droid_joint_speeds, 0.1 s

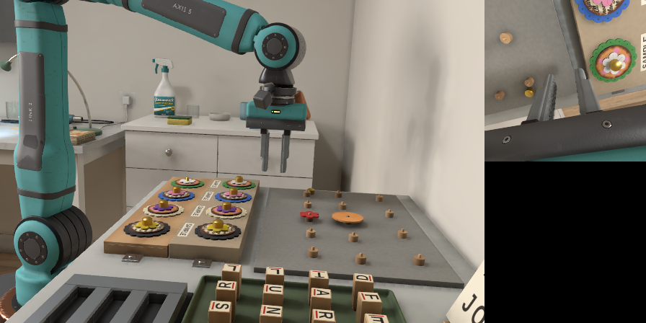R joints -3 -4 114 0 71 -98, 592 24 70, 0 -1 -100, -98 -19 1, 25. Camera 847 -838 264, -34 92 -21, 93 36 3

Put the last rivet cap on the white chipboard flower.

[-0.18, 0.24, -0.16, -0.01, -0.15, 0.24, 0.77]
